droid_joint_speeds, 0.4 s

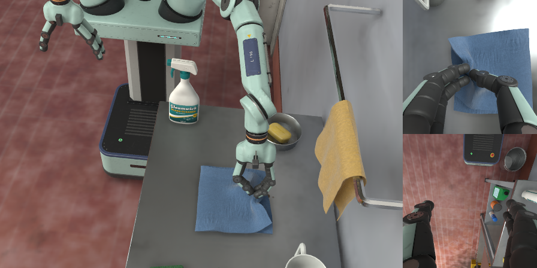R joints -21 21 -1 104 -42 75 -80, 519 -133 1148, 0 0 -100, 0 100 0, 152, tips 0 -92 177, 15 90 178, -15 90 178. L joints 17 62 3 43 -41 58 67, 851 477 950, 35 10 -93, 3 -100 -9, 0, tips 0 10 174, 15 -9 175, -15 -11 176. Torso joints 582. Camera 1562 323 2033, -64 -2 -77, -8 100 5

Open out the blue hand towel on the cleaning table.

[0.00, 0.00, 0.00, 0.00, 0.00, 0.00, 0.00, 0.00, 0.000, 0.000, 0.000, 0.000, 0.000, 0.000, 0.000, 0.000, 0.000, -0.01, -0.01, 0.00, 0.02, 0.00, 0.00, 0.01, 1.00, 0.000, -0.005, 0.000, 0.000, 0.005, 0.001, 0.000, 0.000, 0.000, 0.000]
